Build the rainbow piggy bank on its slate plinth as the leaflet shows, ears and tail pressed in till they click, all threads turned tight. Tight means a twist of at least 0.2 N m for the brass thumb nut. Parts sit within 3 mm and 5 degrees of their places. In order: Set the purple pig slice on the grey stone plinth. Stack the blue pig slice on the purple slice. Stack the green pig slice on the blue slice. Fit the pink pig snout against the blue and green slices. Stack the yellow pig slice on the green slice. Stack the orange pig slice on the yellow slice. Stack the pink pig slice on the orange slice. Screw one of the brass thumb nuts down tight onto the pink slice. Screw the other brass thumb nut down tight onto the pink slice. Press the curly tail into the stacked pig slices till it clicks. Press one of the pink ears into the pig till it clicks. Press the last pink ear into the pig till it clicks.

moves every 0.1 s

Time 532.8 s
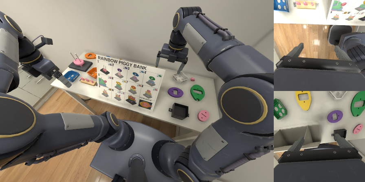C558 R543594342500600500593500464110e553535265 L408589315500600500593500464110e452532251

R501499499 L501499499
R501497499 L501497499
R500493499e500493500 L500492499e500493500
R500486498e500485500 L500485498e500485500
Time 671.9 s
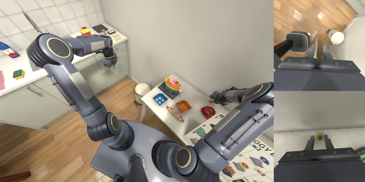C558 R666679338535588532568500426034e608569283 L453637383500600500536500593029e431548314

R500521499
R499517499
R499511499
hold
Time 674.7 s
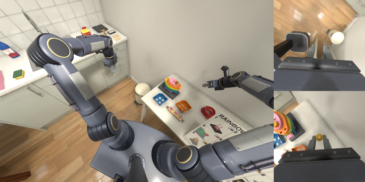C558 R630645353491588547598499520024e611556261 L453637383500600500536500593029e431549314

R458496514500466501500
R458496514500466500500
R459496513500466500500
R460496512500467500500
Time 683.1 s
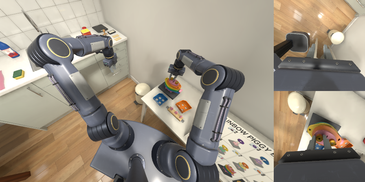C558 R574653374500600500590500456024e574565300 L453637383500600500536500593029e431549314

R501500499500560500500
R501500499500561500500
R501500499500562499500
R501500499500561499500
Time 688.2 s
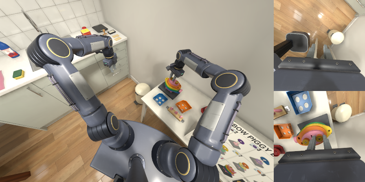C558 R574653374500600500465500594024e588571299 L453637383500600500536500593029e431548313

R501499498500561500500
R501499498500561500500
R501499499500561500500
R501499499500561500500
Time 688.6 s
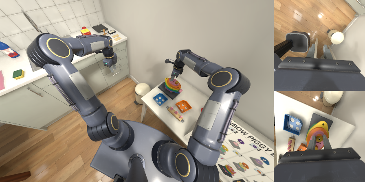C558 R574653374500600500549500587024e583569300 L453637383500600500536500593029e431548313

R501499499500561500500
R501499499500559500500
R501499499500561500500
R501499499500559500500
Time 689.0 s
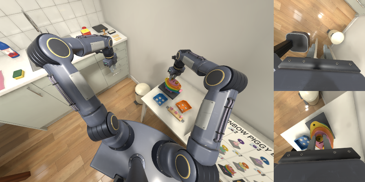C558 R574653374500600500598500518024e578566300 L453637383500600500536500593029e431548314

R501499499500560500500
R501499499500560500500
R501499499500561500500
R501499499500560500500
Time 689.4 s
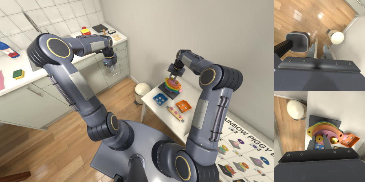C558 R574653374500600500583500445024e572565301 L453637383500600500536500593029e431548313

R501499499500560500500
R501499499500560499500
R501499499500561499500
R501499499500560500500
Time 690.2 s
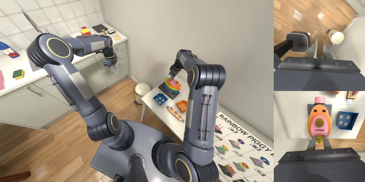C558 R574653374500600500432500427024e560564302 L453637383500600500536500593029e431548313

R501499498500537500500
hold
hold
hold
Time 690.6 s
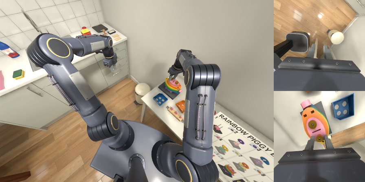C558 R574653374500600500407500463034e558565302 L453637383500600500536500593029e431548313

R500500499500500500500
hold
hold
hold
R501499498500476500500
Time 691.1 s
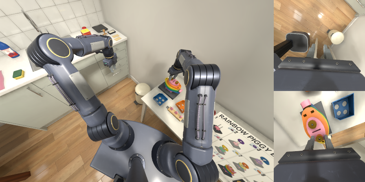C558 R574653374500600500407500463034e558565302 L453637383500600500536500593029e431548313

R501499498500451500500
R501499499500440500500
R501499499500440500500
R500499499500441500500
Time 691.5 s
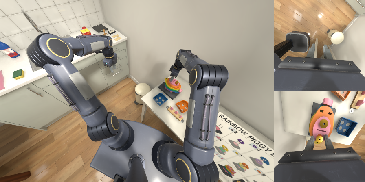C558 R574653374500600500460500409034e563564302 L453637383500600500536500593029e431548313

R500499498500440500500
R500499498500439500500
R501500499500440500500
R501500499500439500500e519504499
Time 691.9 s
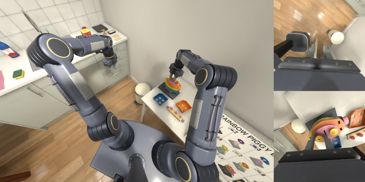C558 R574653374500600500543500410034e569564301 L453637383500600500536500593029e431548313

R500499499500439500500
R501499498500440500500
R500499498500441500500
R500499498500440500500
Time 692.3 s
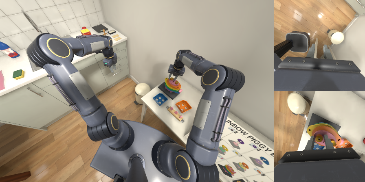C558 R574653374500600500597500476034e576566300 L453637383500600500536500593029e431548313

R500499499500439500500
R501500499500440500500
R501500499500441500500
R501499498500439500500
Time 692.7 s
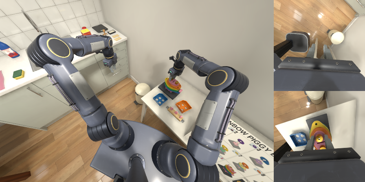C558 R574653374500600500581500559034e581568300 L453637383500600500536500593029e431548313

R501499498500440500500
R500499499500439500500
R500500499500440500500
R500500499500439500500
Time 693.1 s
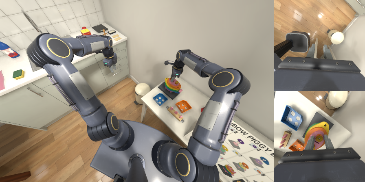C558 R574653374500600500507500600034e586570300 L453637383500600500536500593029e431548313

R500500498500440500500
R500499499500439500500
R501499499500445500466
R501499499500464500500
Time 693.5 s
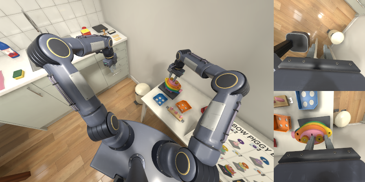C558 R574653374500600499429500571034e590573300 L453637383500600500536500593029e431548313

hold
hold
hold
hold
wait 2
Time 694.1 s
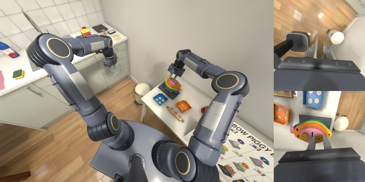C558 R574653374500600500421500562024e590574300 L453637383500600500536500593029e431548313

R500500498500524500500
R500500498500548500500
R500500498500558500500
R500500498500561500500
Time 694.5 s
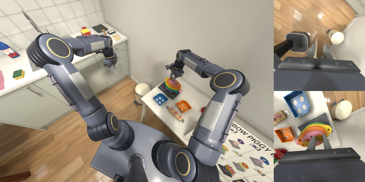C558 R574653374500600500475500597024e588572300 L453637383500600500536500593029e431548313

R500500498500560500500
R500500498500561500500
R500500499500561500500
R500500499500559500500e491497502
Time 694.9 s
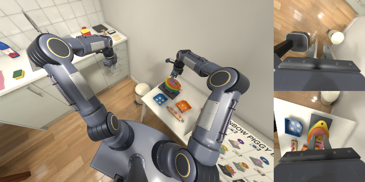C558 R574653374500600500558500581024e583569300 L453637383500600500536500593029e431548314

R500500499500561500500
R500500499500561500500
R501500499500561500500
R501500499500559500500
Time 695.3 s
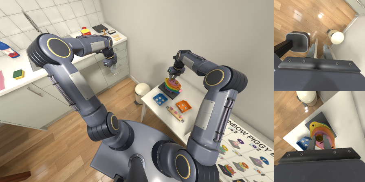C558 R574653374500600500598500519024e579567300 L453637383500600500536500593029e431549314

R501500499500561500500
R501500499500560500500
R501500499500560500500
R501500499500560500500
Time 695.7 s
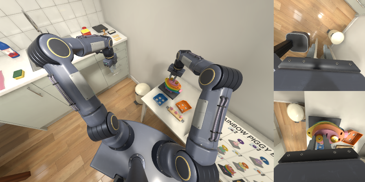C558 R574653374500600500570500429024e573565301 L453637383500600500536500593029e431549314

R501500499500561500500
R502500499500561500500
R502500499500559500500
R502500499500561499500
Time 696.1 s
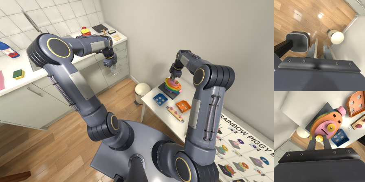C558 R574653374500600500490500401024e567564301 L453637383500600500536500593029e431549314

R502500499500560499500
R502500498500560500500
R502500498500560500500
R502499498500557500510
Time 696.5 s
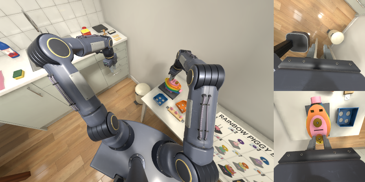C558 R574653374500600500417500444024e560564302 L453637383500600500536500593029e431548313

R501499498499536500500
hold
R501499498500502500500
hold
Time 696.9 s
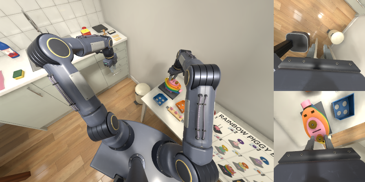C558 R574653374500600500407500463034e558565302 L453637383500600500536500593029e431548313

hold
hold
R500500499500475500500
R500500498500451500500
R501499498500442500500
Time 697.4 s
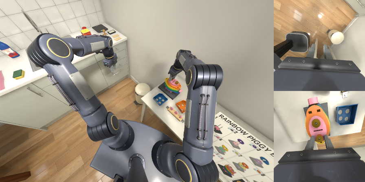C558 R574653374500600500425500434034e560565302 L453637383500600500536500593029e431548313

R501499498500440500500
R500499499500441500500
R501499499500440500500
R501499499500440500500
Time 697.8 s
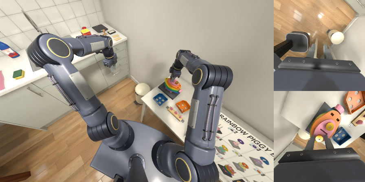C558 R574653374500600500501500400034e566564301 L453637383500600500536500593029e431548313

R501499499500439500500
R501500498500440500500
R500500498500439500500
R500500498500439500500
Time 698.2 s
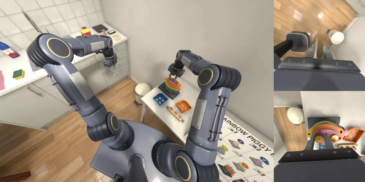C558 R574653374500600500578500438034e572565300 L453637383500600500536500593029e431548313

R500499499500441500500
R501499499500439500500
R501499499500439500500
R501499499500440500500
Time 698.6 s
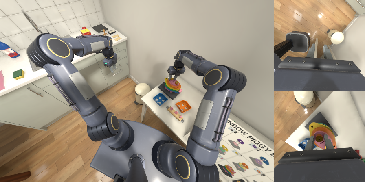C558 R574653374500600500598500520034e578566300 L453637383500600500536500593029e431548313

R500499499500440500500
R501500498500440500500e515509500
R500500498500440500500
R500499498500440500500
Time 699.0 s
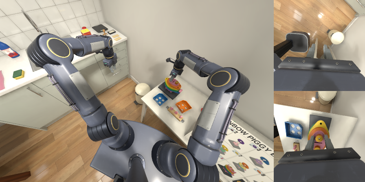C558 R574653374500600500558500581034e584569300 L453637383500600500536500593029e431548313

R500499499500439500500
R501500499500440500500
R501500499500439500500
R500499498500440500500
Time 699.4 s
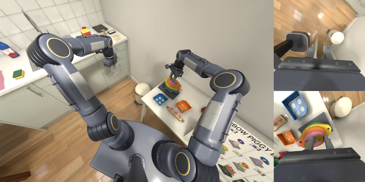C558 R574653374500600500464500593034e588572300 L453637383500600500536500593029e431548313

R500499498500443500466
R500499499501464500500
R501499499501486500500
R500499499500498500500
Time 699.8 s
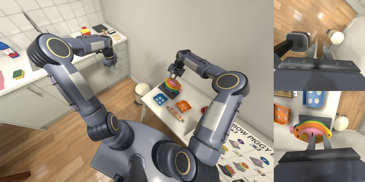C558 R574653374500600500421500562024e590573299 L453637383500600500536500593029e431548313

R501499498
hold
hold
R501499498500525500500
R501499498500549500500
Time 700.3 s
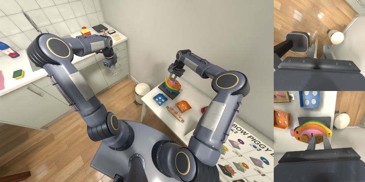C558 R574653374500600500437500578024e590573299 L453637383500600500536500593029e431548313

R501499498500560500500
R501499498500560500500
R500499498500560500500
R500499498500560500500
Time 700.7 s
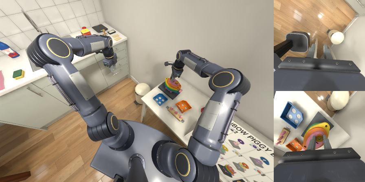C558 R574653374500600500519500598024e586570300 L453637383500600500536500593029e431548313

R500499499500560500500e491497502
R501499499500560500500
R501499499500561500500
R501499499500561500500
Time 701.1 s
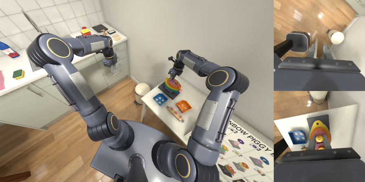C558 R574653374500600500587500549024e582568300 L453637383500600500536500593029e431548314

R501499499500562500500
R501499499500560500500
R501499499500560500500
R501499499500561500500
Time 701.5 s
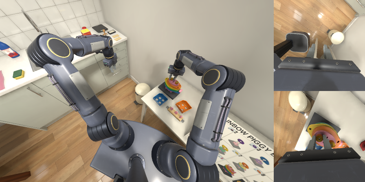C558 R574653374500600500594500465024e576566300 L453637383500600500536500593029e431548314

R501499499500561500500
R501499499500561500500
R501499499500561500500
R501499499500561500500
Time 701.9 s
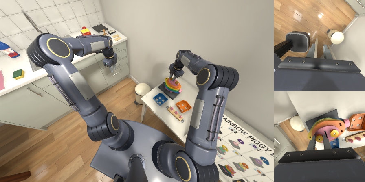C558 R574653374500600500543500409024e570565301 L453637383500600500536500593029e431548314

R501499499500560499500
R501499499500561499500
R501499499500560500500
R501499498500560500500
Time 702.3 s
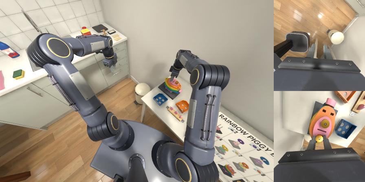C558 R574653374500600500449500414024e564564302 L453637383500600500536500593029e431548313

R501499498500560500500
R501499498500556500510
R501499498500535500500
R501499498500514500500
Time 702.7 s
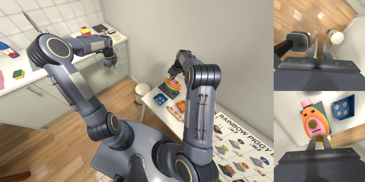C558 R574653374500600500408500461024e558565302 L453637383500600500536500593029e431548313

hold
hold
hold
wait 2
R500500499500475500500
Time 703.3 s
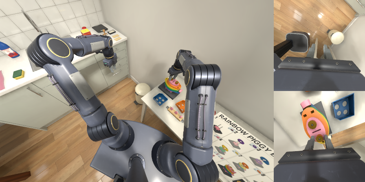C558 R574653374500600500407500463034e558565302 L453637383500600500536500593029e431548313

R500499499500451500500
R501499499500441500500
R501499498500441500500
R501500498500440500500
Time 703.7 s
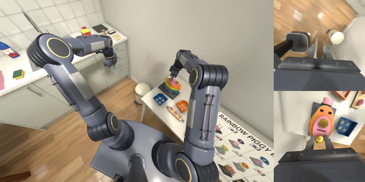C558 R574653374500600500460500408034e564564302 L453637383500600500536500593029e431548313

R501499498500440500500
R501499499500439500500
R500499499500441500500
R500500499500441500500
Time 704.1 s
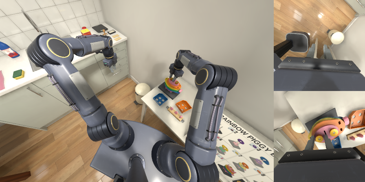C558 R574653374500600500534500406034e570565301 L453637383500600500536500593029e431548313

R501499498500440500500
R501499498500441500500
R501499498500439500500
R500500499500439500500
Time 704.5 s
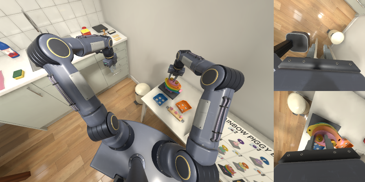C558 R574653374500600500597500476034e575566300 L453637383500600500536500593029e431548313

R501499499500440500500
R501499499500440500500
R500499498500440500500
R500500498500440500500
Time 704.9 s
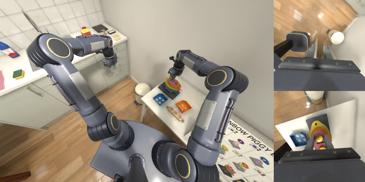C558 R574653374500600500581500559034e581568300 L453637383500600500536500593029e431548313

R500500498500440500500
R501499499500440500500
R501499499500439500500
R500499499500439500500e513511501
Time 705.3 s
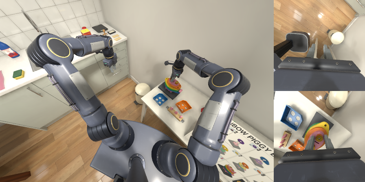C558 R574653374500600500517500598034e586570300 L453637383500600500536500593029e431548313

R500500498500441500500
R500500499500440500500
R500500499500443500466
R501499499500464500500
